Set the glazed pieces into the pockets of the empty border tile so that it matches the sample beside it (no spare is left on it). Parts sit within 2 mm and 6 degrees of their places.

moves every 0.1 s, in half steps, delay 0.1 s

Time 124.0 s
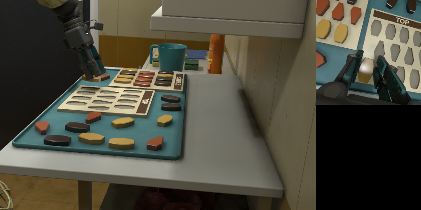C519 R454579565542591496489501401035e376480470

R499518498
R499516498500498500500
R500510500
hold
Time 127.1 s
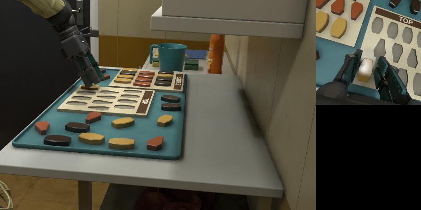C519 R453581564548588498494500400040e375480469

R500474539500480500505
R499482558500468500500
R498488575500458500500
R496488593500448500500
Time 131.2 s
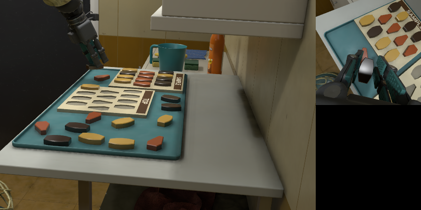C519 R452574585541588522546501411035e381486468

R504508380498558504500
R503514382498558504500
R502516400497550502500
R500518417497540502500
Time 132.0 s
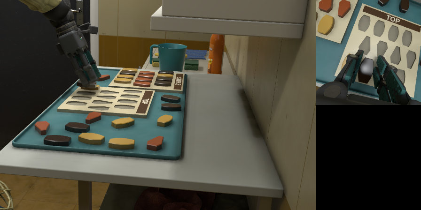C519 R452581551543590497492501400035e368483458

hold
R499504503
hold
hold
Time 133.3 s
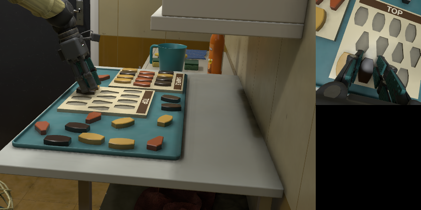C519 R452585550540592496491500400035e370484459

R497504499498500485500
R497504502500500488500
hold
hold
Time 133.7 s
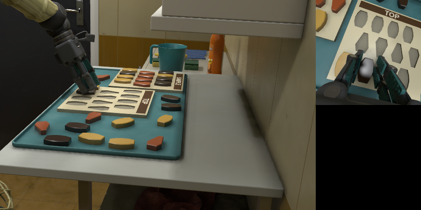C519 R452585550549587496491500400035e369483459

hold
R500502500500500500510
R500502500500500500505
hold
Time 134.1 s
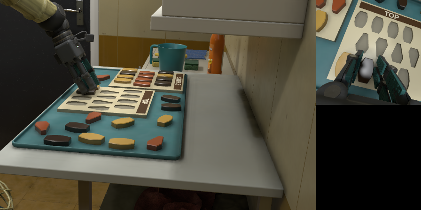C519 R452585550549587496491500400041e369483459

hold
R500492500
R500480500
R503470494
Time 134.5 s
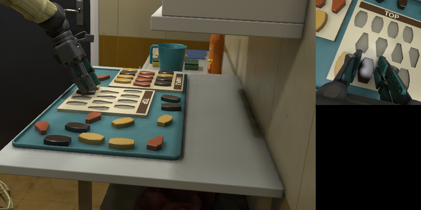C519 R452584550549587496491500400040e368483459

R508468482
R516472463500500500505
R524482442500498500500
R533488421
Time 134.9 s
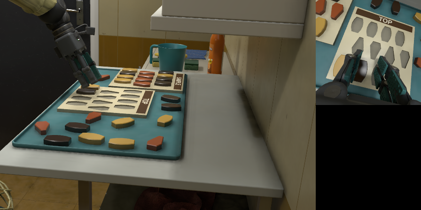C519 R455578542549587496492500400045e362484453

R540488405499498498500
R543488399499498498500
R542490397499498498500
R542494397499498498500
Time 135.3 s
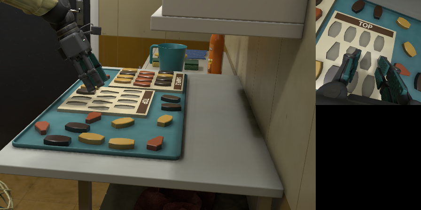C519 R462576524550587497493500400045e353491441

R544494396499498498500
R544498396499498498500e472546456
R545500398499498498500
R545502398499498498500
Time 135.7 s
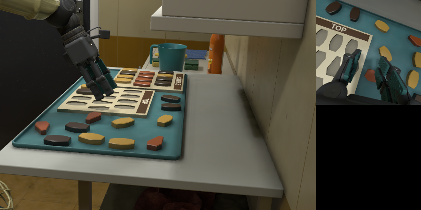C519 R472575498551586498496500400045e347500432

R545504398499498498500
R543508399499498498500
R542512397499498498500
R540516402499498498500
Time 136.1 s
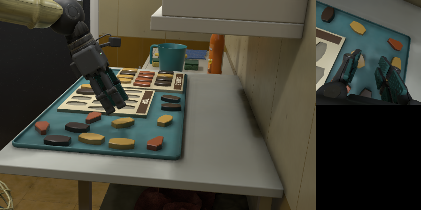C519 R480577479551586499497500400045e344508427

R535516417499498498500
R527518438
R516518460499500498500
R510514481
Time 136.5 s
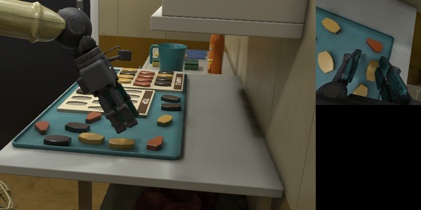C519 R487581462552586499499500400045e345513424

R503506494
hold
R499498503
hold
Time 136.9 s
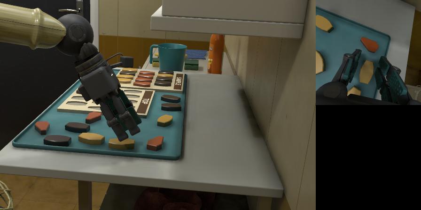C519 R488582460552585499499500400045e345514424

hold
hold
R500498504
hold
hold
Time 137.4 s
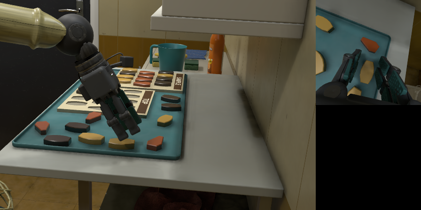C519 R488582461552585499499500400045e345514424

hold
R495504496502498499500
R492510491502496499500
R493516492
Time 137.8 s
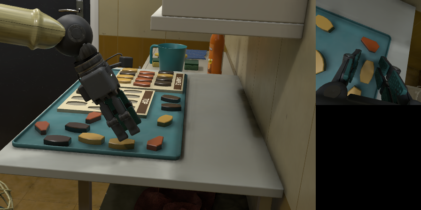C519 R487583460552585500500501400045e344515423

R498516497
R501512502
R501508502
hold
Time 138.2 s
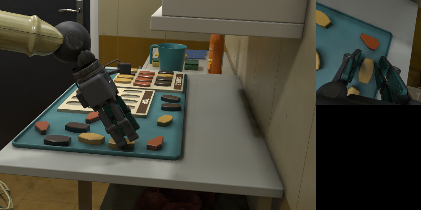C519 R487586459552585501500501400045e344516423

R500502500
R498500501500500500482
hold
hold
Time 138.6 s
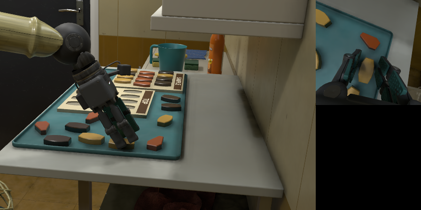C519 R487587459552585501500501400035e344516422

hold
R501496502
R501486502
R499472503500500500490
R494464513
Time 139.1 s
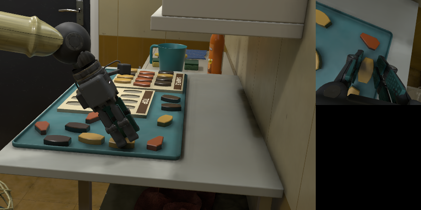C519 R487584459552585501500501400035e343516423

R487464526
R479470544
R472476563499502503500
R464476577
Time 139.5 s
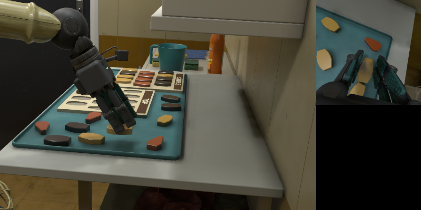C519 R483578468552585500500501400035e342511424

R459478589499502503500
R458482594499502503500
R457488592500504504500
R457494592e511472519
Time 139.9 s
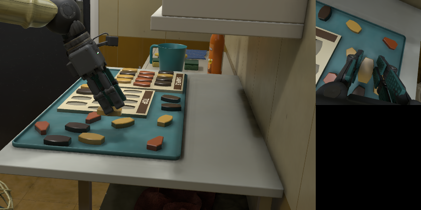C519 R474574487550586499497500400035e342503428

R457496592501502502500e514474520
R457500592502502503500
R457502592500502504500
R457504592499502503500
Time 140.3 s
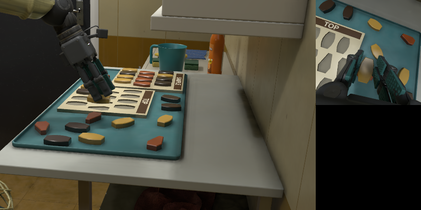C519 R465574507549587498495500400035e346497434

R458506594501502502500
R458510591502504503500
R457512590
R463514579499502503500
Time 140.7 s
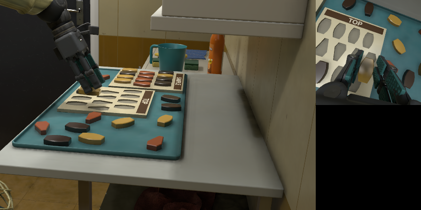C519 R457576524548588497493500400035e352489443

R469516566
R478518545501500502500
R487518529
R494516513
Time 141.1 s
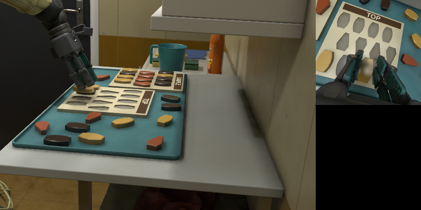C519 R451580537547588496492500400035e358485449

R499516505501500502500
R498510501
R500504500
hold
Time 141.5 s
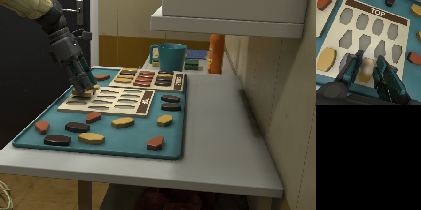C519 R451582538546589497492500400035e359485449

hold
R499502498499500503500
R496506498500498507500
R496508498501498509500
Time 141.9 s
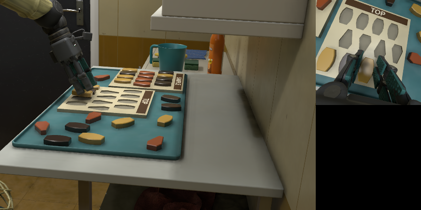C519 R451582538545589497493500400035e359486449

R499508498
R502506499
R503504501501500497500
R505502501499500494500
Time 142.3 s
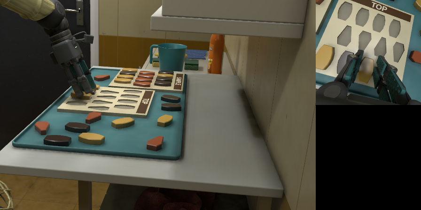C519 R451584537542591498493501400035e360487449

R501504502498500489500
R498504501499500487500
R496504500499500487500
R496504500498500489500
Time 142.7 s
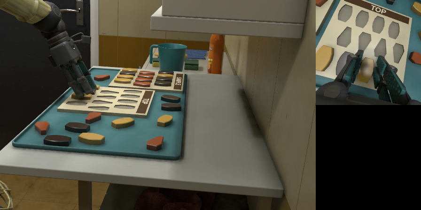C519 R450585537550586497493500400035e359486449

R498502501500500496500
hold
hold
R500502500500500500510
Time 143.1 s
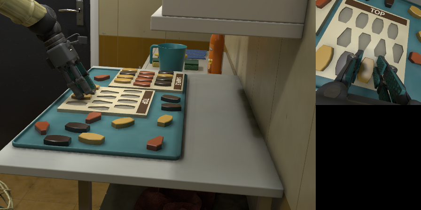C519 R450585537552585496493500400035e359486449

R500502500500500500505
hold
hold
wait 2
R500494500
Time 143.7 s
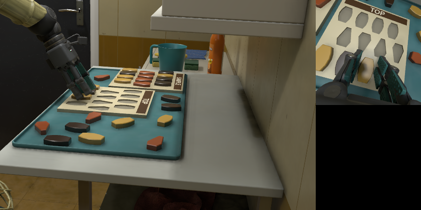C519 R450585537552585496493500400040e359486449

R500482500
R502470496
R504466486
R508472470500502500507
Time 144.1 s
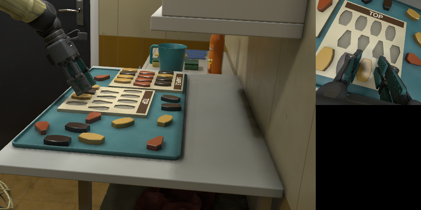C519 R450580536552585496493500400040e355485448

R514480448501504502500
R520486431501506502500
R523488417500506500500e462532455
R526488406500506500500
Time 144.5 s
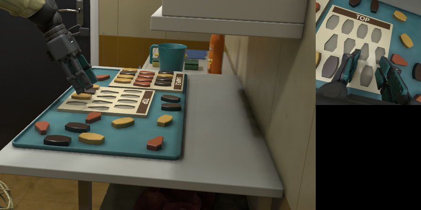C519 R455576519552586495489501401047e348489440

R527490403500506500500
R525494404498508501500
R528496405498508501500
R528500405498506501500
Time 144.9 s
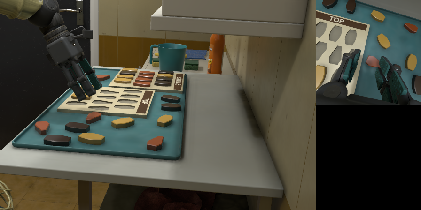C519 R460575501551586493485501401047e340496432

R527504403500506500500
R527508403500508500500
R527512403498508501500
R525516411498506501500
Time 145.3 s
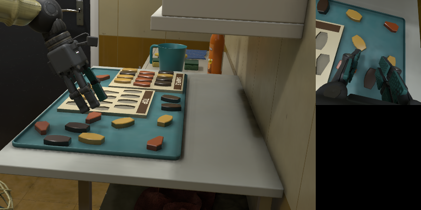C519 R465577479549586491480501402047e335503426

R522518422500506500500
R517520437500506500500
R513520458e500522488
R508516477
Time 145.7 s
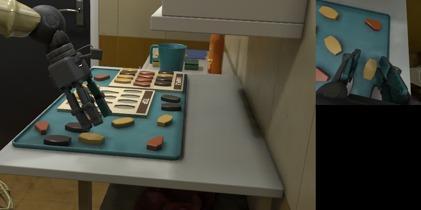C519 R469582465549587489477501403047e334508423

hold
R499500498
hold
hold
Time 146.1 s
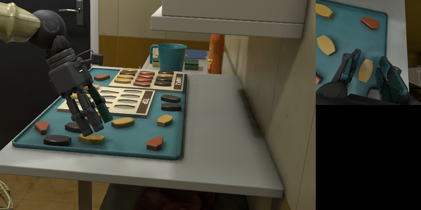C519 R469583464549587489477501403047e333509422

R500510500500506500500
R497520499498510501500
R498522501498508501500
R498516501
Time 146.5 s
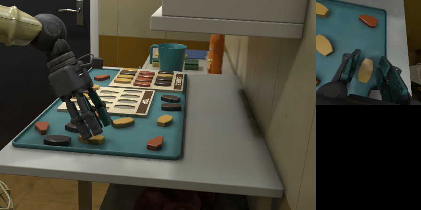C519 R469586464548587486472500404047e335509423

hold
hold
R501498502500500500480
hold
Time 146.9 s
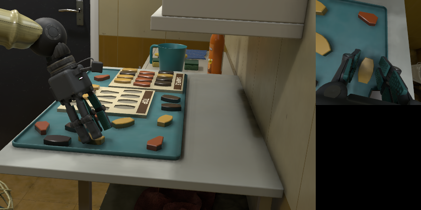C519 R469587464548587486472500404047e335509423

hold
hold
R498498501
R498486501
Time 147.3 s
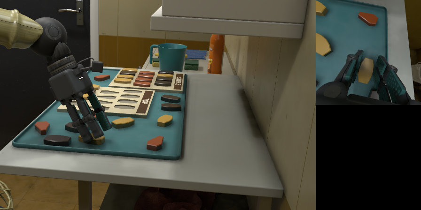C519 R469587464548587486472500404035e335509423

R499472503
R496464514
R493466527500498500500
R485470546501496502500
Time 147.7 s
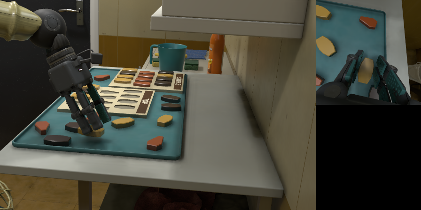C519 R468580467548587487473500404035e334506424

R479474563501494502500
R475476580499492503500
R472478591500492504500
R470484596500490504500
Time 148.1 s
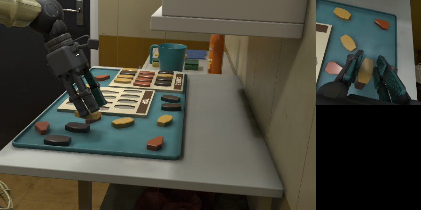C519 R463575482547588489477500403035e335501427

R468492597502490503500
R469500594502490503500
R469504594502492503500
R469508594502492503500
